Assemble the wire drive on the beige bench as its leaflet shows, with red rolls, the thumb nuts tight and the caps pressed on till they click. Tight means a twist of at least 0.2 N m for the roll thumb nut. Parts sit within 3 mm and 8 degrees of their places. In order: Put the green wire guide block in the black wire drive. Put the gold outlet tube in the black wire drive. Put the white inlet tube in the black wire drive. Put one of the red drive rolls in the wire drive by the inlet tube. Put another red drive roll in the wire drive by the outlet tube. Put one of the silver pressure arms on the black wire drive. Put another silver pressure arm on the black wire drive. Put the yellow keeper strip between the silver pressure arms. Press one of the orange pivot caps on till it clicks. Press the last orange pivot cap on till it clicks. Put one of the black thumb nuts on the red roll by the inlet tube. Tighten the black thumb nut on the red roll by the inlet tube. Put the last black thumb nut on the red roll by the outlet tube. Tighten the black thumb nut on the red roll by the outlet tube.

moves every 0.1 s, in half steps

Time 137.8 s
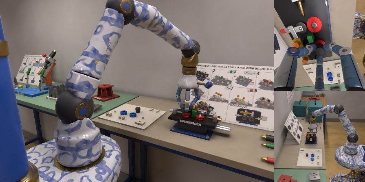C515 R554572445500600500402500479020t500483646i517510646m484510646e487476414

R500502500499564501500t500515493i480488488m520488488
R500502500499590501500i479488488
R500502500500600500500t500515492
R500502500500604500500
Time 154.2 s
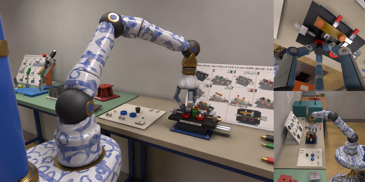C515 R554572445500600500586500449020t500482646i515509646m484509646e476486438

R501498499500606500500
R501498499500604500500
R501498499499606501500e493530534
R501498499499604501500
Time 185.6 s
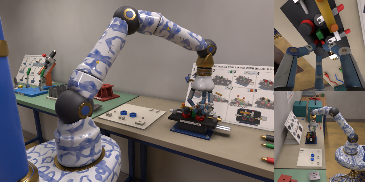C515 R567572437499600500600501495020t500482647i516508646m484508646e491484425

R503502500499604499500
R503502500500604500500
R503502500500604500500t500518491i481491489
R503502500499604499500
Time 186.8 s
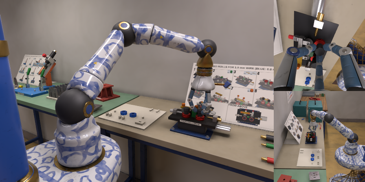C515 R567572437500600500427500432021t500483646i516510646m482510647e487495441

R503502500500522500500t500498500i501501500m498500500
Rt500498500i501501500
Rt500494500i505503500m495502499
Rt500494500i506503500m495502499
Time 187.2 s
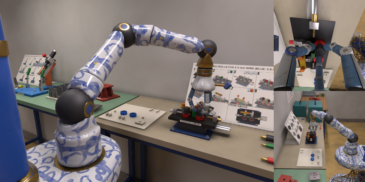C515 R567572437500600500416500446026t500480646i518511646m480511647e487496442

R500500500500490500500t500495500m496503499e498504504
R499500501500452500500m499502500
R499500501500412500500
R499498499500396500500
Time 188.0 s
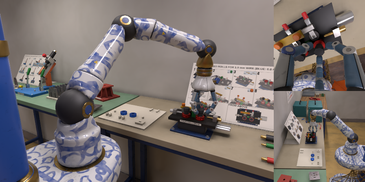C515 R567572437500600500505500400037t500474646i523514646m477514646e488489434

R500500500500394500500e505486479
R500498500501394499500
R500498500501396499500
R499500499501394501500
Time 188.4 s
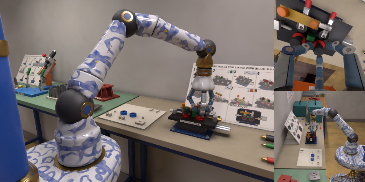C515 R567572437500600500581499442037t500474646i523514646m477514646e489485428

R500500500501394501500
R500498500500394500500
R499498501501396499500
R500500500501396499500
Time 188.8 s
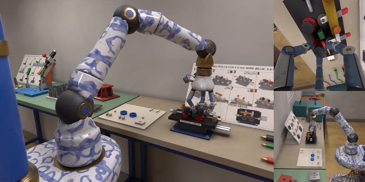C515 R567572437500600500600500509037t500474646i523514646m477514646e491483422

R500500500500394500500e507496483
R500500500501396501500
R500500500501396501500
R501498499500396500500
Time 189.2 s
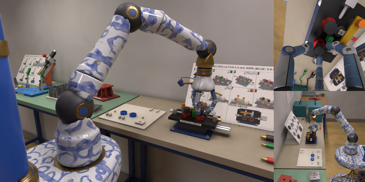C515 R567572437500600500555500583037t500474646i523514646m477514646e493482418

R499498501501394499500
R499500501501396499500
R500500500500394500500
R500500500500396500500
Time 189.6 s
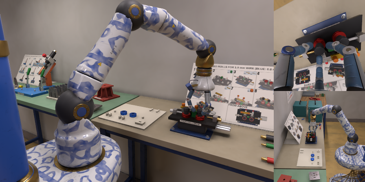C515 R567572437500600500478500598037t500474646i523514646m477514646e495481413

R500498500503396500500
R499498499503396500500
R500500500500394500500
R500500500500394500500e505498490
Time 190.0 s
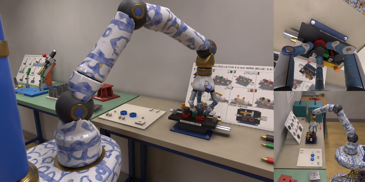C515 R567572437500600500415500552037t500474646i523514646m477514646e497480408

R500500500501394499500t500503500i498499500m502499500
R500500500501394499500t500505500i497498500m503498500
R500498500500406500500
R500498500500444500500t500505500i497498500m503498500
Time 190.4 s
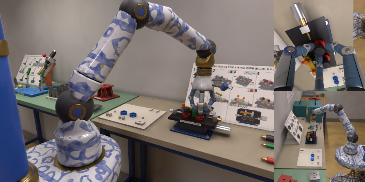C515 R567572437500600500401500485032t500477646i521512646m478513646e498480406

Rt500504500i497498500m503498500
Rt500504500i497498500m503498500
Rt500505500i497498500m503498500
Rt500499500i497498500m503498500
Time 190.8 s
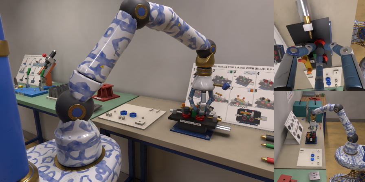C515 R567572437500600500405500470025t500481647i518510646m482511646e498480405

R499500499500514500500t500501499i499500500m501500500
R499502499500554500500t500508496i492495496m508495496
R500500500500590500500t500515493i484491491m516491491
R500500500499602501500t500518491i479489488m520487488
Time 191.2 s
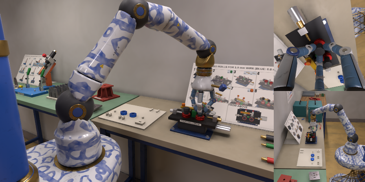C515 R567572437500600500400500497022t500482646i517509646m483510646e497480407

R500500500499604501500
R499500501500606500500
R499498501500606500500m518487489
R500498503499606501500
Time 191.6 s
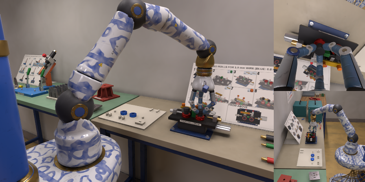C515 R567572437500600500435500576020t500483646i517508646m484510646e496480410

R500500503499606501500
R501500501499606499500
R501498501499606499500
R501498501499606501500
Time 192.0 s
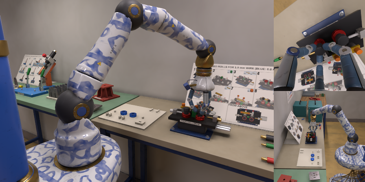C515 R567572437500600500510500600020t500483646i517508646m485510645e494480414

R503500503499606501500i480491489m517486489
R503500503500604500500
R501500501500604500500
R503500500500606500500
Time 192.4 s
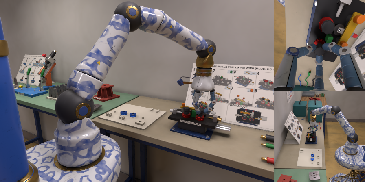C515 R566572437500600500578500562020t500483646i516508646m484509645e493482419

R503498500499606499500
R503500500499604499500
R503500500500606500500e491512529
R503498500500606500500
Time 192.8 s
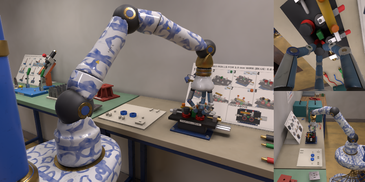C515 R566572437500600500599500487020t500483646i516508645m484509646e491483424

R503500500499606501500
R503500500499606501500
R503500500499606499500
R501500499499604499500
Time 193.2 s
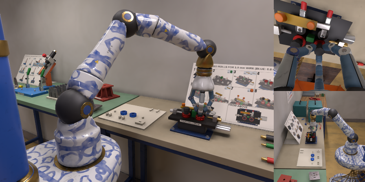C515 R567572437500600500559500419020t500483646i515509645m483509646e489486429

R501500499500604500500
R501500499499606501500
R501500499499606501500e494522532
R501498499497606500500
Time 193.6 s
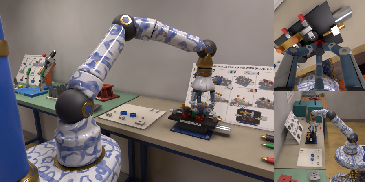C515 R567572437499600500483500402020t500483646i515509645m483509646e488490435

R501500499497604500500t500511495i488494494m513491493
R501500499500604500500t500503499i497498499m503498499
R500498500500592500500t500499500i501500500m499500500
R500500500500554500500t500498500i501500500m499500500
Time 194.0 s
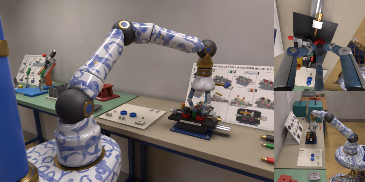C515 R567572437500600500424500434022t500482646i516509646m482510646e487494440

Rt500498499i501501499m499500499
Rt500497499i501501499m498500499
Rt500494500i505503500m495502500
Rt500494501i505503501m495503501
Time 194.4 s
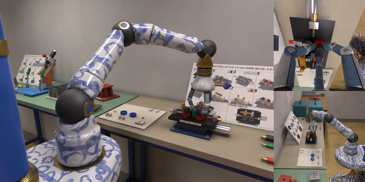C515 R567572437500600500416500446028t500478646i518510645m479511646e487494441

R500500500500482500500m497503501
R500500500500442500500
R500498500500408500500t500499500m501500500e502486482
R500498500500396500500
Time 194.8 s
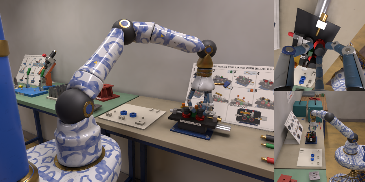C515 R567572437500600500435500424036t500474647i522513646m477513647e487492439

R500500500500396500500
R500498500501394499500
R499498499501394499500
R500498500501394499500
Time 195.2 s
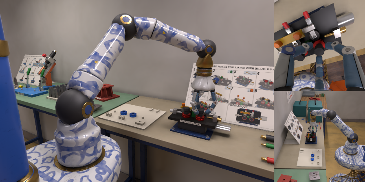C515 R567572437500600500509500400036t500474646i522513646m477513647e488488432

R500500500500394500500
R500500500500396500500
R500498500501396501500
R500498500503396500500e508490479
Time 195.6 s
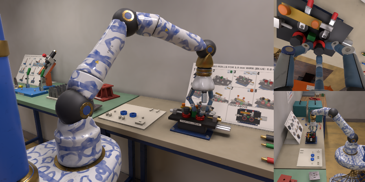C515 R567572437500600500584500445036t500474646i522513646m477513647e490485426

R500500500501394499500
R499500501500394500500
R499498499500396500500
R501498499501396501500
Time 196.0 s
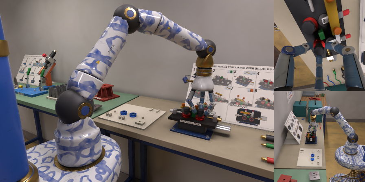C515 R567572437500600500598500522036t500474646i522513646m477513647e491482422

R500500500501394501500
R500500500501394499500
R500500500501396499500
R500498500500394500500
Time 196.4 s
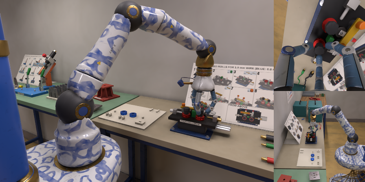C515 R567572437500600500552500586036t500474646i522513646m477513647e493481416

R500500500500396500500
R500500500500396500500
R500500500500394500500
R500498500503396500500
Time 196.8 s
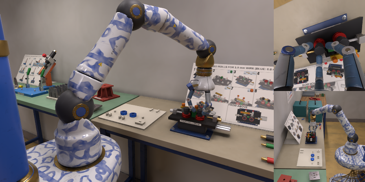C515 R567572437500600499474501597036t500474646i522513646m477513647e495480412

R499498499503396500500e504498486
R499500499500394500500
R499500501500394500500
R500498500501396499500
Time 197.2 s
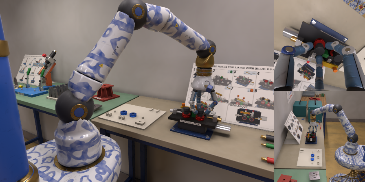C515 R567572437500600500412500548036t500474646i522513646m477513647e497480408

R500498500501396499500t500504500i496498500m504498500
R500500500500394500500t500505500
R500500500500412500500i496498500m504498500
R500500500501452501500t500505500i496498500m504498500
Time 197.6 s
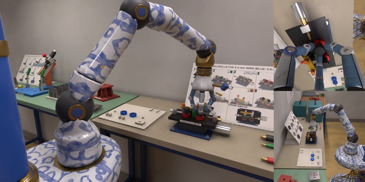C515 R567572437500600499403500476028t500478646i519511646m481511647e498480404

Rt500505500i496498500m504498500
Ri496498500m504498500
Rt500501500i499499500m501499500
R500500500500518500500t500506497i492495496m508495496
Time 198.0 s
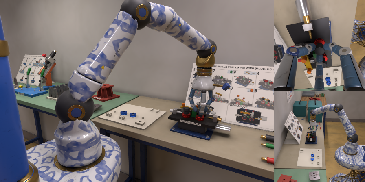C515 R567572437499600500405499470023t500481647i517510647m483510647e499480404

R500500500499558499500t500512494i484490491m516490491
R500500500499592499500t500517491i478488486m522487486
R500500500500604500500
R500500500500606500500m520487487
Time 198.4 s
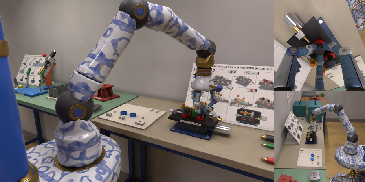C515 R567572437500600500402500518020t500483646i517508646m484510646e497480407

R500498500499604501500
R500498500499606501500i478490487
R501498501499606501500
R501498501499604499500
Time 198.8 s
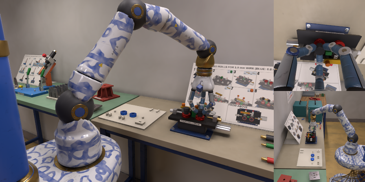C515 R567572437500600500445500584020t500483646i516509646m484510646e496480411

R501498501499604499500e489502526
R501498501500606500500
R501498501500606500500
R501498501499606501500
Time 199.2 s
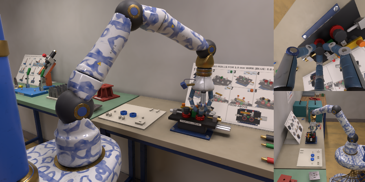C515 R567572437500600500531500595020t500482646i516508646m485509646e493481415

R501498501499606501500
R501498501500606500500
R503498500499606499500
R503498500500604500500
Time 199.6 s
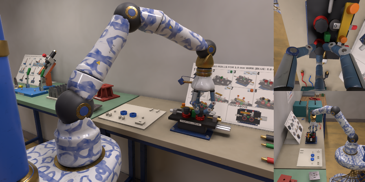C515 R567572437500600500590500543020t500482646i516508646m484509646e492482420

R503498500500606500500i478491488m519488488
R503498500499604501500e491512529
R503498500499606501500
R503498500499606499500
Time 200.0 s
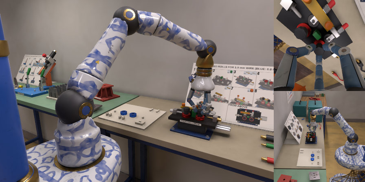C515 R567572437499600500597501475020t500482646i515508646m484508646e491484425

R501498499499606499500
R501498499500606500500
R501498499499606501500
R501498499499604501500
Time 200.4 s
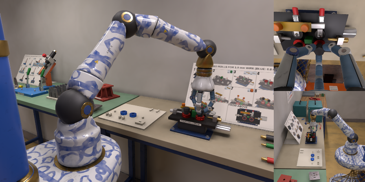C515 R567572437500600500540500408020t500482646i515509646m483508646e489487431

R501498499497606500500e491520532
R501498499499606499500
R500498500500606500500i481490489m522489488
R500498500500606500500t500510496i488494494m514493494
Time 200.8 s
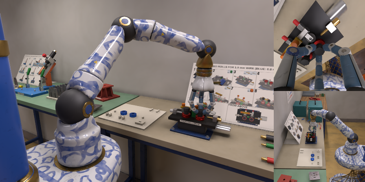C515 R567572437500600500462500407020t500483646i515509646m483508646e487491437

R501498499499606501500t500501499i498499499m503498499
R500498500499588501500t500499500i501500500m499500500
R500500500500546500500t500498500
R500500500500514500500t500498500i501501499m498500499
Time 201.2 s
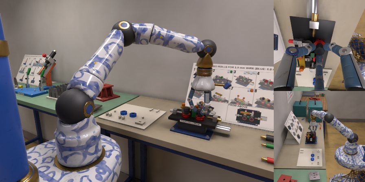C515 R567572437500600500416500446024t500481646i517510647m481510647e487494441

Rt500497500i501501499m498500499
Rt500494500i505503499m495502499
Ri505503500m496503500
R500500500500482500500e500502503
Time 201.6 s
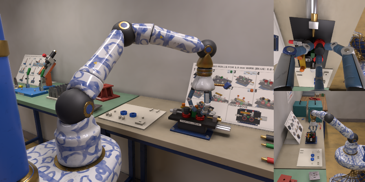C515 R567572437500600500415500447031t500477646i519512646m478511646e487494441

R500500500500442500500t500498500i503501501m499502500
R500500500500408500500
R500498500501396499500
R500498500501394499500
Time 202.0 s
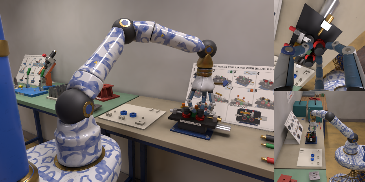C515 R567572437500600500460500409037t500474646i523513646m477513646e488491437

R500498500501394499500
R500498500500396500500
R500500500500394500500
R500500500501394499500
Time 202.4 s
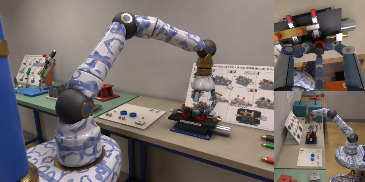C515 R567572437500600499538500408037t500474646i523513646m477513646e489487431

R499498499501394499500e504488478
R499498499500394500500
R501500501501396501500
R500500500501396501500
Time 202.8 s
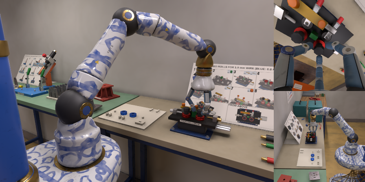C515 R567572437500600500593500463037t500474646i523513646m477513646e490484426

R500498500501396499500
R500498500501396499500
R500500500500396500500
R500500500501396501500
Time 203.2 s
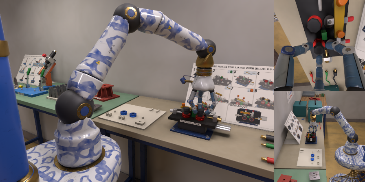C515 R567572437500600500591500541037t500474646i523513646m477513646e492482420

R500500500501394501500
R500498500500394500500
R500498500501394499500
R499500499501396499500
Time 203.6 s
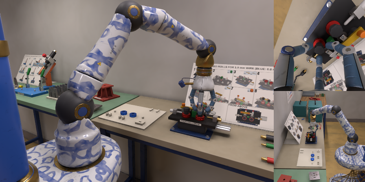C515 R567572437500600500534500594037t500474646i523513646m477513646e494481415

R500500497500394500500e506498486
R500500500500394500500
R500500503501394501500
R500498500500394500500
